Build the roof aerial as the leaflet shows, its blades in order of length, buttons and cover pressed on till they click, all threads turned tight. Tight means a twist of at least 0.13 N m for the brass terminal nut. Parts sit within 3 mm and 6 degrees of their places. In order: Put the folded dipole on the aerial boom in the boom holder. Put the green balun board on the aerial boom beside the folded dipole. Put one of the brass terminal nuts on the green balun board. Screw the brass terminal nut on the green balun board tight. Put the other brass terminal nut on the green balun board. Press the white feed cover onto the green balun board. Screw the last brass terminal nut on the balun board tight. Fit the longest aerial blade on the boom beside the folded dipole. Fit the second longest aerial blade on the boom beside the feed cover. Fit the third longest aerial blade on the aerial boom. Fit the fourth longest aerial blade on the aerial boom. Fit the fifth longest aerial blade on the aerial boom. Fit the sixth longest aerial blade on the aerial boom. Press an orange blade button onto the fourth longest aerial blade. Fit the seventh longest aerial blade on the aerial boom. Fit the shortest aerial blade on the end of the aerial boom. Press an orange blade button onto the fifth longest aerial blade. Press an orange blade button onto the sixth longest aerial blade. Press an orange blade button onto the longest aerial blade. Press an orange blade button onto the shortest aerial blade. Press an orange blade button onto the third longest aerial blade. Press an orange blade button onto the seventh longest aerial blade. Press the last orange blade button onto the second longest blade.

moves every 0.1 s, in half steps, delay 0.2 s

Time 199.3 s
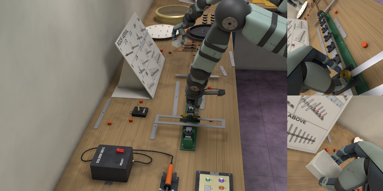C531 R537683684500600500434500575033t513516605i520561605m505561605r491536547e601593631 L537691534501600495512495401006t512474604i513449605m506463562r491466555e553582481

L501498498501408503500t501496499i501504499
L501496498502438501500t500499500i500500501
L501498498502474501500t500498499i500502499
Lt500502501i500499501
Lt500500501i500499500
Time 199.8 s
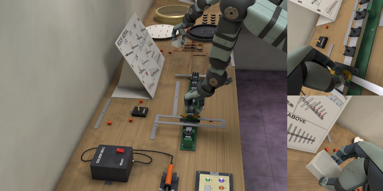C531 R537683684500600500434500575033t513516605i520561605m505561605r491536547e601593631 L537691534503600497574495433000t513470604i514453605m506463562r491466555e558578490

hold
Lt500499500
hold
L504498500
hold
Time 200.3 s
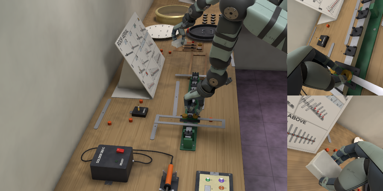C531 R537683684500600500434500575033t513516605i520561605m505561605r491536547e601593631 L537691534503600497576496435000t513470605i514451605m506463562r491466555e558578490

hold
L501510496
L503518497500506500500
L503512497498540499500
L504510495498574499500
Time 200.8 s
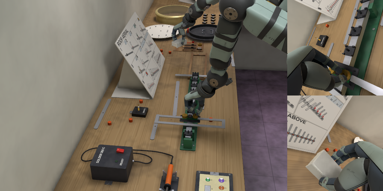C531 R537683684500600500434500575033t513516605i520561605m505561605r491536547e601593631 L537692534503600498576496435000t513470605i514452605m506463562r491466555e558578491

L502510494499596497500
L504510495499610497500i499497502
L504510495500616500500i499496502
L504510495500620500500
L502510494497620501500i499495501
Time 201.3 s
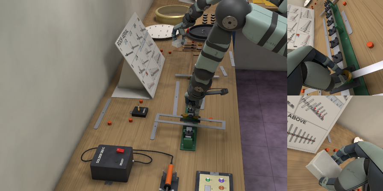C531 R537683684500600500434500575033t513516605i520561605m505561605r491536547e601593631 L537692535500600496508496400000t513471605i514454605m506463562r491466555e554582483

L502510494497620501500i499494501
L502510494498616499500i499494501
L503510493500618500500
L502504494500592500500i499495501
L502496494497546501500t499501500
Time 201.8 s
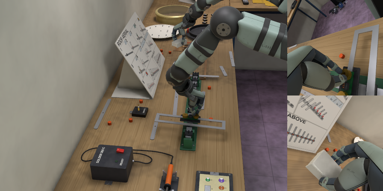C531 R537683684500600500434500575033t513516605i520561605m505561605r491536547e601593631 L538692535495600498415495447000t513469604i513452605m506463562r491466555e552592492

L502492494499486502500i499496501
L501492496500430500500
L501494496500396500500i500502500
L501498496500386500500i500504499e493458435
L501498498502384501500i501504499
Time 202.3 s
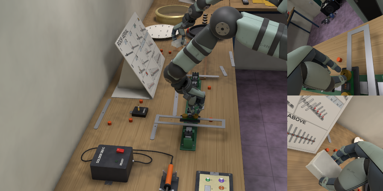C531 R537683684500600500434500575033t513516605i520561605m505561605r491536547e601592631 L537692535495600497417494444002t512470604i513447606m506463562r491466555e553592495

L500498500502384501500
L500498500500384500500
Rt502526492m500488496 L499498497499384502500t501500500
L500498496499390502500
L499498497501398503500
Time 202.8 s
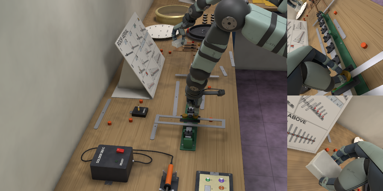C531 R537683684500600500434500575033t513516605i520561605m505561605r491536547e601593631 L537691534501600495512495401000t512470604i514451605m506463562r491466555e553582482

L499500497501412503500
L499508497502446501500
L501514498502486501500
L501514496500534500500
L502512494498574499500i499497501
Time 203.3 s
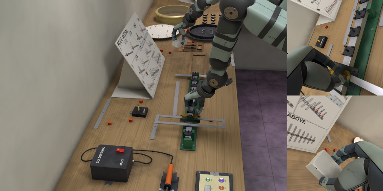C531 R537683684500600500434500575032t513516604i520561605m505561605r491536547e601593631 L537692535503600498575496434000t513470604i514453605m506463562r491466555e558578491

L503512493497596497500
L503512493498610499500i499495502
L505512493498618499500t499500500i499494502
L504510495500622500500
L502510494500622500500t498502501
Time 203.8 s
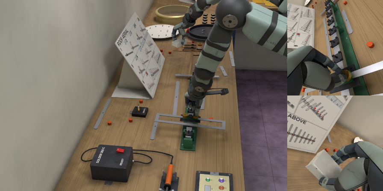C531 R537683684500600500434500575032t513516604i520561605m505561605r491536547e601593631 L537692535500600495509495401000t514469604i514453605m506463562r491466555e554581484

L502510494500620500500i499495502
L501510496500620500500i499495501
L501510496500618500500t497504501i499495501
L501506496500594500500t497505501
L501496496500548500500
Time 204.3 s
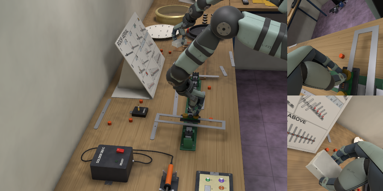C531 R537683684500600500434500575032t513516604i520561605m505561605r491536547e601593631 L538692535495600497415494447000t514467604i513452606m506463562r491466555e553591493

L501492496502490501500t496507502
L500494496502430501500t499502501
L500496494502396501500t500499500i500502500
L502496494502386501500t501497499i500503499e493458437
L501496498500384500500t501498499
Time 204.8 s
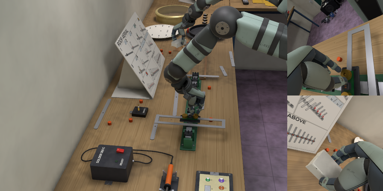C531 R537683684500600500434500575032t513516604i520561605m505561605r491536547e601593631 L537692535495600497418494444005t511472605i513448606m506463562r491466555e553592496

L500498500500384500500i500502499
L498500499502382501500
L499498497502384501500
L500498496502390501500
L499498497499398502500
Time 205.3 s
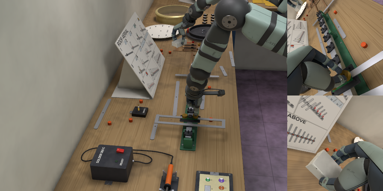C531 R537683684500600500434500575032t513516604i520561605m505561605r491536547e601593631 L537692534501600495512495401000t512470604i513451605m506463562r491466555e554582483

L501500498499410502500
L501506498501444503500
L501514498502486501500
L500514496501536498500
L502512494499574497500
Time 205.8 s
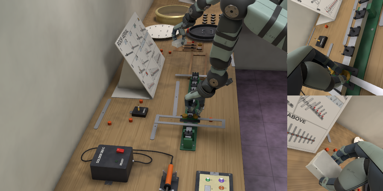C531 R537683684500600500434500575032t513516604i520561605m505561605r491536547e601593631 L538692535503600497575496434000t512470604i513452605m506463562r491466555e559578492

L503512493498596499500i499496502
L502512494498610499500i499495502
L502512494498618499500
L502510494500622500500i499495501
L502510494500620500500
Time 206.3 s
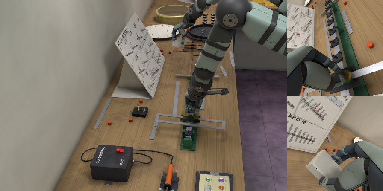C531 R537683684500600500434500575032t513516604i520561605m505561605r491536547e601593631 L537692535500600495509495401000t513469604i514454605m506463562r491466555e554581485

L502510494500620500500t499502501i499495502
L501510496500622500500i499495501
L500510496500622500500t497503501i499495501
L500506496500596500500t497504501
L501496496502548501500t496506502
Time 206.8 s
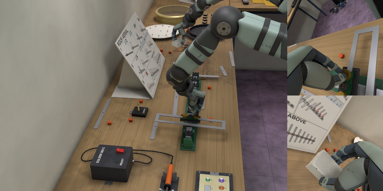C531 R537683684500600500434500575032t513516604i520561605m505561605r491536547e601593631 L538692535495600497415494447000t515467604i513452606m506463562r491466555e553592493

L501492496502488501500
L502494494502430501500t500501500
L502496494502396501500i500502499e489458440
L501496496500384500500t501498499i500503499
L499496497500384500500
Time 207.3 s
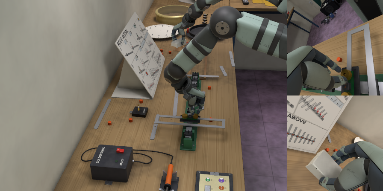C531 R536683684500600500434500575032t513516604i520561605m505561605r491536547e601593631 L538692535495600497418494444004t512471605i513448606m506463562r491466555e554593496

L499498497502386501500i500502500
L498500499502384501500i500501500
L499500497500382500500
L500498496499388502500
L501496498501400503500
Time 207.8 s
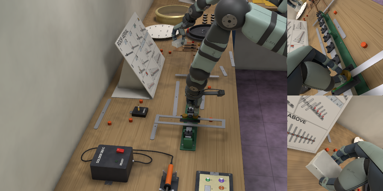C531 R537683684500600500434500575032t513516604i520561605m505561605r491536547e601593631 L537692534501600495513495401000t512470604i513451606m506463562r491466555e554582484

L501498498501412503500
L498498499502446501500
L498498499502480501500
hold
hold
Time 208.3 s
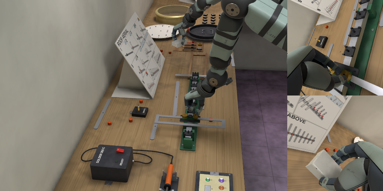C531 R537683684500600500434500575032t513516604i520561605m505561605r491536547e601593631 L537691535504600497576496435000t512470604i513451605m506463562r491466555e559577493

hold
hold
L503508497
L503516497500506500500
L503514497500538500500
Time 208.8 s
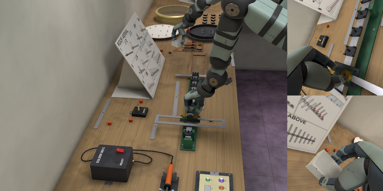C531 R537683684500600500434500575032t513516604i520561605m505561605r491536547e601593631 L537691534503600497576496435000t512470604i513451605m506463562r491466555e560577493

L504510495498574499500
L504510495499596497500
L504510495499610497500i499497501
L504510495498618499500i499496501
L504510495500618500500
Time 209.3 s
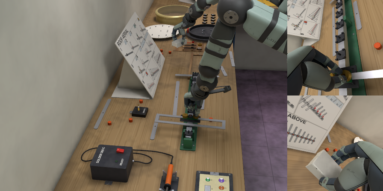C531 R537683684500600500434500575032t513516604i520561605m505561605r491536547e601593631 L537693535501600496530496405000t512470605i514454605m506463562r491466555e555580486

L504510495500620500500i499495502
L505510493498620499500
L503510493497618501500i499494502
L502510494499618502500
L502506494500592500500
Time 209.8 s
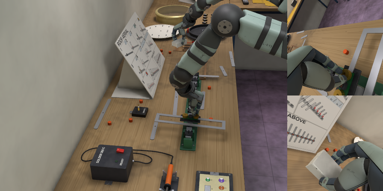C531 R537683684500600500434500575032t513516604i520561605m505561605r491536547e601593631 L538693535496600497428495431000t513470604i513453605m506463562r491466555e553589491

L502496494498544499500
L504492495498486499500
L502494494500430500500
L502496494500394500500i500502499
L501496496500384500500i500503499e495454442
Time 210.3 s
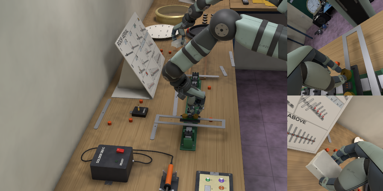C531 R536683684500600500434500575032t513516604i520561605m505561605r491536547e601593631 L537692535495600498405495469002t512470604i513448606m506463562r491466555e554595499

L501498498499384502500
L500498500501384503500i500501500
L498498499502384501500
L499498497500384500500
L500500496499390502500
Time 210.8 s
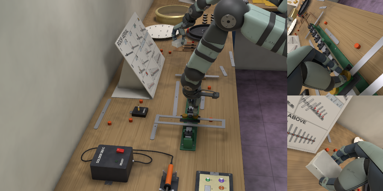C531 R537683684500600500434500575032t513516604i520561605m505561605r491536547e601593631 L538692534499600495491495401000t512470604i513451606m506463562r491466555e554583486

L501498498501398503500
L500498500501410503500
L501508498502444501500
L501516496502486501500
L500512496500536500500
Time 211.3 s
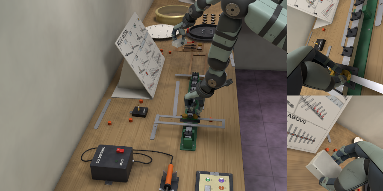C531 R537683684500600500434500575032t513516604i520561605m505561605r491536547e601593631 L538692535503600497573495432000t512470604i513451606m506463562r491466555e559577493

L500510494498574499500
L500512494499596497500
L502512494498610499500
L502510494498618499500i499496501
L502510494500622500500
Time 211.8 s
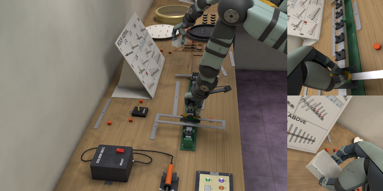C531 R537683684500600500434500575032t513516604i520561605m505561605r491536547e601593631 L537693535502600496539496408000t513470605i514454605m506463562r491466555e556580487

L500510494500620500500t500499500i499495501
L503510493500620500500i499494501
L503510493500620500500
L503510493499620502500i499495501
L502504494499596502500
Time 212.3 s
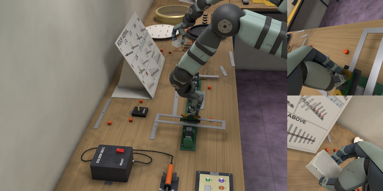C531 R537683684500600500434500575032t513516604i520561605m505561605r491536547e601593631 L538693535496600497429495430000t513469604i513452605m506463562r491466555e553589492

L502496494498548499500i499496501
L502492494500488500500t499502500
L500492494502430501500i500498501
L500494494502396501500i500502500e490456442
L501496496500386500500i500503500
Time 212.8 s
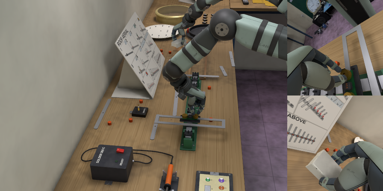C531 R536683684500600500434500575032t513516604i520561605m505561605r491536547e601593631 L538692535494600498408494462002t513470604i513448606m506463562r491466555e554595499

L501498498500384500500
L500498500502382501500
L498498499502384501500
L499498497500384500500
L500500496499388502500
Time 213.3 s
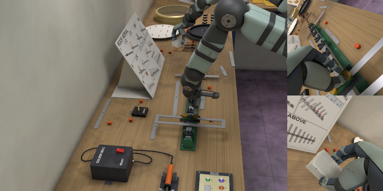C531 R537683684500600500434500575032t513516604i520561605m505561605r491536547e601593631 L538692534499600495491495401001t512470604i513451606m506463562r491466555e554583486

L501498496499398502500
L499498497501410503500
L498508499501446503500i500501499
L501516498502488501500
L501512496501536498500
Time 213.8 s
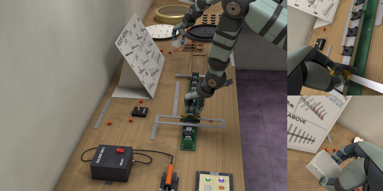C531 R537683684500600500434500575032t513516604i520561605m505561605r491536547e601593631 L537692534503600496570495429001t512470604i513451606m506463562r491466555e560577493

L502510494499574497500
L502510494498596499500t501497499i500500501
L504510495498610499500t501496499i500501500m500500498r500500498
L504510495498618499500m500500497
L504510495500620500500r500500498
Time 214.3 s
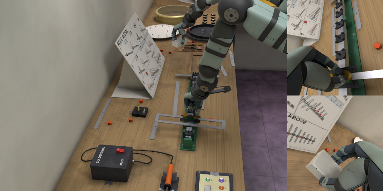C531 R537683684500600500434500575032t513516604i520561605m505561605r491536547e601593631 L537693535501600496530496405000t513471604i514454605m506463562r491466555e556580488

L503510493500620500500m500500497r500500498
L501510492500620500500
L501510492500620500500r500499498
L500510494499620502500
L500504494499596502500
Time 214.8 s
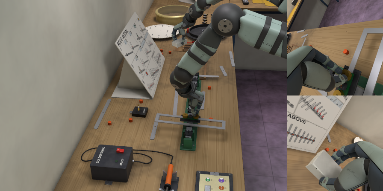C531 R537683684500600500434500575032t513516604i520561605m505561605r491536547e601593631 L538693535496600497437495422000t514470604i514453605m506463558r491466552e553589492

L500496494500548500500
L500492494500488500500
L500492494500430500500m500500499
L500494494500396500500
Ri500487496 L501496496500386500500t499503501i499498501m500500502r500501504
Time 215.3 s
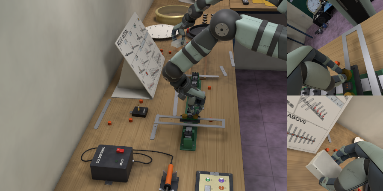C531 R536683684500600500434500575032t513516604i520561605m505561605r491536547e601593631 L538692535495600498408494461000t513468604i514453605m506463558r491465551e554596499

L501498498500384500500t499503501i499497501e500456451
L498498499502386501500r500501504
L499498497501384503500i500499500m500500502
L499498497499384502500
L501498498500390500500m500500502
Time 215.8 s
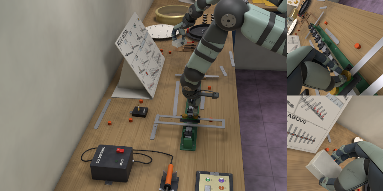C531 R537683684500600500434500575032t513516604i521561605m506561605r491536547e601593631 L537692534499600495480495402000t513470604i513452605m506463559r491466555e554583487

L501498498502398501500
L499498497501410503500
L499498497501446503500
hold
L500500496500496500500
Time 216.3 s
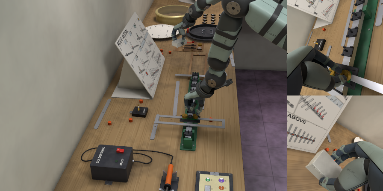C531 R537683684500600500434500575032t513516604i521561605m506561605r491536547e601593631 L537692535503600497573496432000t513470604i513451605m506463562r491466556e560577494

hold
hold
L504508500
Rt503526492i498488497m498488497 L504516500500506500500
L503514497500538500500
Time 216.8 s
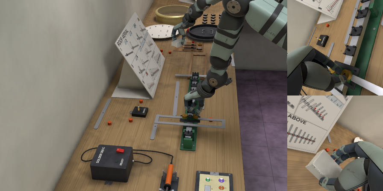C531 R537683684500600500434500575032t513516604i521561605m506561605r491536547e601593631 L537692534503600497576496435000t513470604i513451605m506463562r491466556e561576496

L502510494499574497500
L502510494499598497500
L502510494498610499500i499496502
L504510495500616500500t500499500
L504510495500620500500i499495502
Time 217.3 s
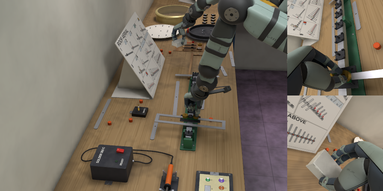C531 R537683684500600500434500575032t513516604i521561605m504561606r491536547e601593631 L537693535501600496529496405000t513471605i514454604m506463562r491466556e556580489

L502510494498618499500
L502510494497618501500i499494501
L502510494499620502500i499494501
L500510494500618500500i499494501
L500504494498592499500
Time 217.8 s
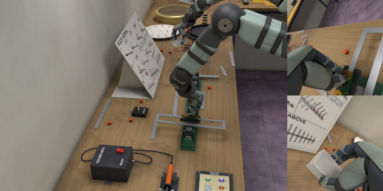C531 R537683684500600500434500575032t513516604i521561605m504561606r491536547e601593631 L538693535496600497436495423000t513470605i514453605m506463562r491466556e553589493

L502496494497546501500t499501500i499495501
L504492495500488500500
L504494495502430501500
L502496494500394500500i500502500
L501496496500386500500i500504499
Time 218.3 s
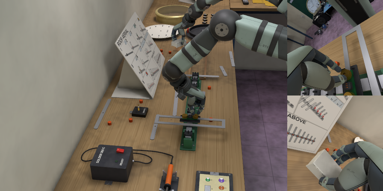C531 R536683684500600500434500575032t513516604i521561605m504561606r491536547e601593631 L538692535495600498405495469002t512470604i513448606m506463562r491466556e554596500

L501498498500384500500
L498498499499384502500i500502499e504460463
L498498499499384502500i500501500
L499498497501384503500
L500498496502388501500
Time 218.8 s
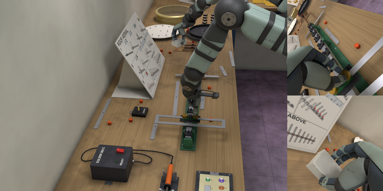C531 R537683684500600500434500575032t513516604i521561605m504561606r491536547e601593631 L537692534499600494490494401000t512470604i513451605m506463562r491466556e554583488

L499498497502398501500
L499500497501412503500
L501508498501446503500
L501514498500486500500
L501512496500534500500
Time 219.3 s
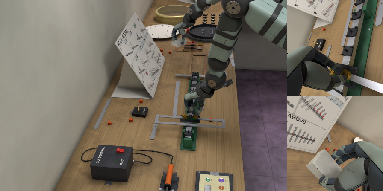C531 R537683684500600500434500575032t513516604i521561605m504561606r491536547e601593631 L537692534503600497573496432000t512470604i513451605m506463562r491466556e560577494

L502512494498574499500
L502512494499596497500
L502512494499610497500i499497501
L502510494498618499500t500499500i499496501
Rt502526493i498486497m501487496 L502510494500622500500
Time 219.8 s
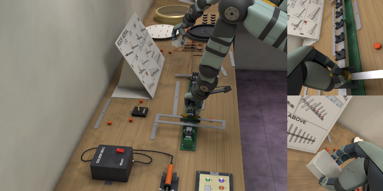C531 R537683684500600500434500575032t513516604i521561605m504561606r491536547e601593631 L537693535501600496530496405000t513471605i514454605m506463562r491466556e557579490

L502510494500620500500i499495502
L503510493500620500500i499494502
L503510493499620502500
L500510494499620502500i499494501
L500506494500594500500
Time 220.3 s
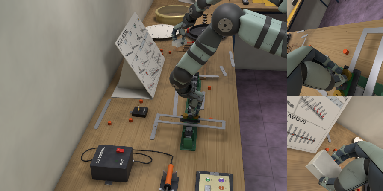C531 R537683684500600500434500575033t513516605i520561605m506561606r491536547e601593631 L538693535496600497429495430000t513469605i513453605m506463562r491466556e553590493

L502496494500548500500i499495501
L502492494500488500500t499501500
L502494494500432500500i500498501
L500494494500396500500i501503500
L500496496500386500500i501504499
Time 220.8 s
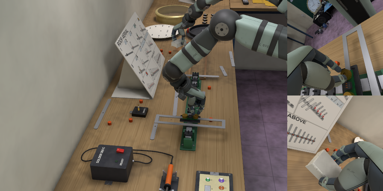C531 R536683684500600500434500575033t513516605i520561605m506561606r491536547e601593631 L538692535495600498408494461002t513470605i513447606m506463562r491466556e554596500

L501498498502384501500
L500500500501384503500
L498498499499384502500
L499498497500382500500
L500498496502388501500
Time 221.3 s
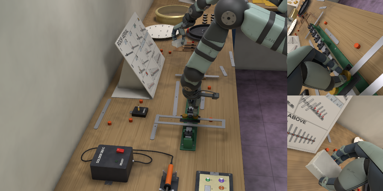C531 R537683684500600500434500575033t513516605i520561605m506561606r491536547e601593631 L537692534499600495490495401000t512470604i514451605m506463562r491466556e555583490

L500498496501400503500e524484533
L499500497501412503500
L501508498502446501500
L503514499500486500500e490518505
L501514496498536499500e474520468
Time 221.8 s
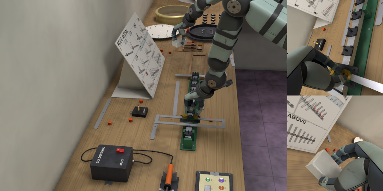C531 R537683684500600500434500575033t513516605i520561605m506561606r491536547e601593631 L537692534503600497574496432000t512470604i514451605m506463562r491466556e561577495

L502512494499574497500i499498501e469522453
L503510493499596497500
L502510494498610499500i499497502
L504512495500618500500i499496501e474542483
L504512495500620500500e478548502
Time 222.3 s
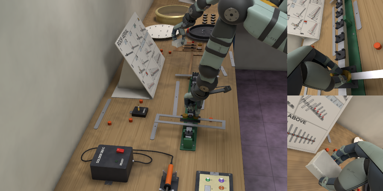C531 R537683684500600500434500575033t513516605i520561605m506561606r491536547e601593631 L537693535501600496530496405000t512470605i514454605m506463562r491466556e556580489

L503512493498622499500i499494501
L501510492498622499500
L501510492500620500500i499494502
L500510494500620500500
L500506494499594502500i499495502
